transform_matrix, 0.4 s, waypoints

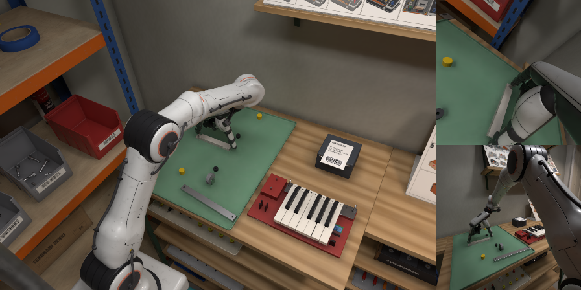R 667 53 918, 0 2 -100, 8 100 2, 99, tips 21 -15 175, 21 148 176, 9 62 105, -14 57 94, -30 56 85. Base. Camera -86 -450 1801, 58 38 -71, 47 -88 -9
matrix: -0.997 0.076 0.005 0.667 0.076 0.997 0.022 0.053 -0.003 0.022 -1.000 0.918; gripper: 0.099; thumb: 0.021 -0.015 0.175; index: 0.021 0.148 0.176; middle: 0.009 0.062 0.105; ring: -0.014 0.057 0.094; little: -0.030 0.056 0.085
base: 0.000 0.000 0.000

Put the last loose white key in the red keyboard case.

matrix: -0.997 0.080 0.008 0.665 0.080 0.997 0.018 0.054 -0.007 0.019 -1.000 0.906; thumb: 0.021 -0.016 0.175; little: -0.030 0.056 0.084
